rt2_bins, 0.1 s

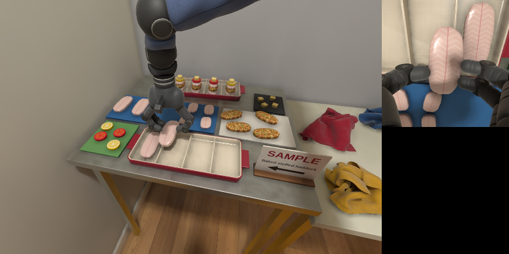R 599 50 58, 1 0 -100, 27 96 0, 44, tips 0 -35 159, 15 32 160, -15 31 160. Base. Head -2 41. Camera 140 -6 474, 75 -3 -66, -4 -100 0

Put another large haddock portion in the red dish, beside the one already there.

0 117 125 123 129 128 129 206 128 128 128 128 128 128 128 128 128 128 128 128 128 128
